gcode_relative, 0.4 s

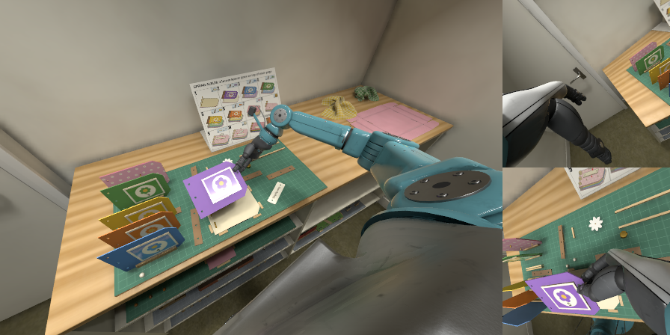R 472 -247 135, -21 94 -28, 46 -16 -87, 0, tips 16 42 124, 22 52 125, 4 53 125. L 361 417 413, 0 0 -100, -100 0 0, 96, tips 15 12 123, 21 -106 124, 4 -106 125. Base. Head -37 47. Camera 122 -48 572, 54 -41 -73, -60 -80 0

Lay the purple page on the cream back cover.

T1 G91 G1 X-18.6 Y-12.8 Z-23.4 A1.4 B16.2 C-0.5 S0.2
